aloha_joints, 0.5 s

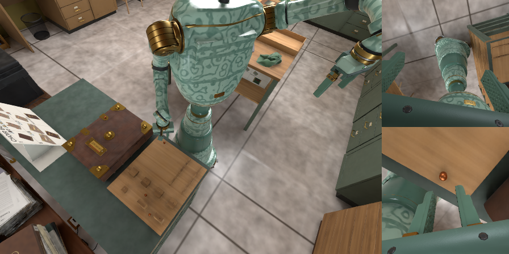R joints -38 -8 16 120 33 -96 27, 116 -292 57, 0 0 -100, -26 -96 0, 29. L joints 132 34 -113 89 161 -114 86, 444 195 599, 1 0 -100, 0 -100 0, 110. Torso joints 579. Base. Camera 638 -447 1008, -46 29 -84, 41 91 8
[2.310, 0.594, -1.977, 1.551, 2.807, -1.986, 1.504, 1.00, -0.669, -0.144, 0.272, 2.093, 0.571, -1.683, 0.466, 0.27, 0.579, 0.000, 0.000, 0.000]

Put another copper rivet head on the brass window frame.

[2.309, 0.594, -1.977, 1.551, 2.807, -1.986, 1.504, 1.00, -0.600, -0.105, 0.261, 1.942, 0.531, -1.575, 0.444, 0.00, 0.579, 0.000, 0.000, 0.000]
